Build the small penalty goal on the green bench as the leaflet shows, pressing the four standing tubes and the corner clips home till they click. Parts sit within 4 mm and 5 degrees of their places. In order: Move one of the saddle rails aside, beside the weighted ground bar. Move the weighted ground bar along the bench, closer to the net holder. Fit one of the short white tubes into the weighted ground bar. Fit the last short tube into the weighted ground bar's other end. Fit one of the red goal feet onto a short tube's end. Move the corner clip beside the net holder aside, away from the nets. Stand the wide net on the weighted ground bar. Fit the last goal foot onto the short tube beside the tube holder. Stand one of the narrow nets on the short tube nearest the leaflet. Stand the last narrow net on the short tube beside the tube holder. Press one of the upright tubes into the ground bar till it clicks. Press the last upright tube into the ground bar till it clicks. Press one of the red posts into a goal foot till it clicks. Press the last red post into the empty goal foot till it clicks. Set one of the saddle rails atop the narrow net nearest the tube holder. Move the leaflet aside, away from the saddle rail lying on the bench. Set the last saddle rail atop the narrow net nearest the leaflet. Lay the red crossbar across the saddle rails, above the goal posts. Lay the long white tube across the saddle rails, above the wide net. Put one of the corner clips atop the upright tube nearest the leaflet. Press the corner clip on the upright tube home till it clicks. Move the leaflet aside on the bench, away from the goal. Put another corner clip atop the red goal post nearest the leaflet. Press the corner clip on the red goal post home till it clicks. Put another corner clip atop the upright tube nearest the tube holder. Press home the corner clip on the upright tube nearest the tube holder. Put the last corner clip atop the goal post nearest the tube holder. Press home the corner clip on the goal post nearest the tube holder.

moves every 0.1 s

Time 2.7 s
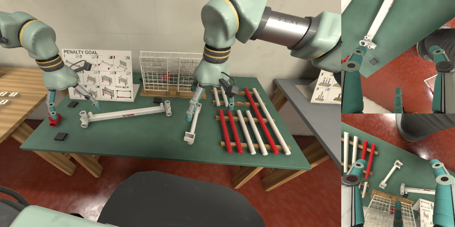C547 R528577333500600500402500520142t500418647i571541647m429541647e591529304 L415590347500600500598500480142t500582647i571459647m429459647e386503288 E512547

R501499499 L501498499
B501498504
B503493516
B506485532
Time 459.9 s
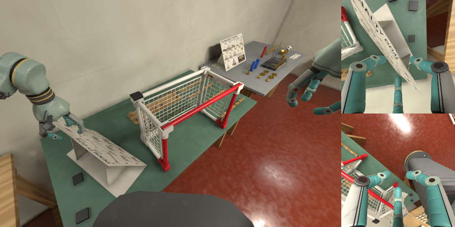C544 R588558320501600500444500417041t500471647i525515647m475514646e632526272 L407603333499600501447500415060t500537646i533481647m467481647e365552277 E503544

hold
L502498499
hold
L501499499
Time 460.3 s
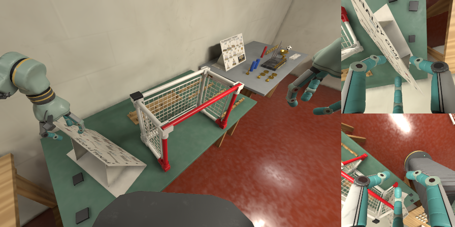C544 R588558320501600500444500417041t500471647i525515647m475514646e632526272 L407602333499600501447500415060t500537646i533481647m467481647e365552277 E503544

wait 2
L500507500
L501516501500501499500
L501523501
L501525500
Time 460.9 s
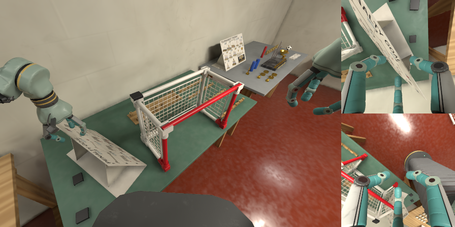C544 R588558320500600500444500417041t500471647i525515647m475514646e632526272 L407607334499600501446500416060t500537646i533481647m467481647e365554277 E503544

L500523500
L500520499500500500500
L500512499
hold
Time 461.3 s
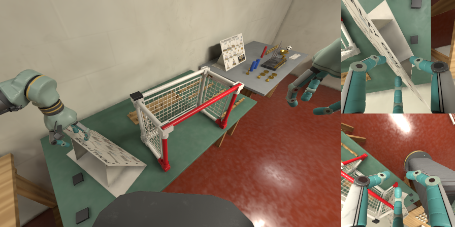C544 R588558320501600500444500417041t500471647i525515647m475514646e632526272 L407615334500600500446500416060t500537646i533481647m467481647e365557277 E503544

L501500499
hold
hold
Lt500496500i496503500m505502500
hold
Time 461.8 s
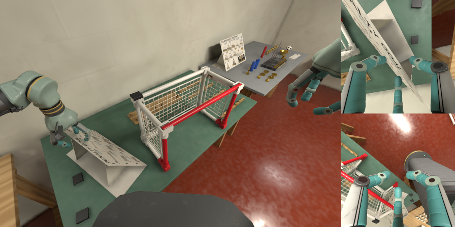C544 R588558320501600500444500417041t500471647i525515647m475514646e632526272 L407615334500600501446500416056t500536646i532482647m469482647e365557277 E503544

Lt500496500i496502500m504503500
Lt500496500i496502500m504503500
Lt500496500i496502500m504503500
Lt500496500i496502500m505502500
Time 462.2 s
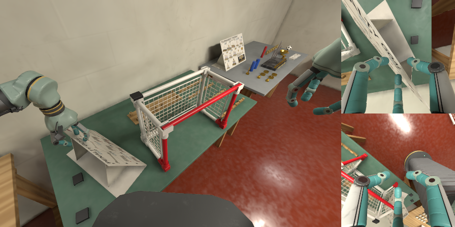C544 R588558320501600500444500417041t500471647i525515647m475514646e632526272 L407615334500600501446500416045t500531646i527485646m474485647e365557277 E503544

Lt500496500i496502500m505502500
Lt500496500i496502500m505502500
Lt500496500i496502500m504503500
Lt500496500i496503500m504503500
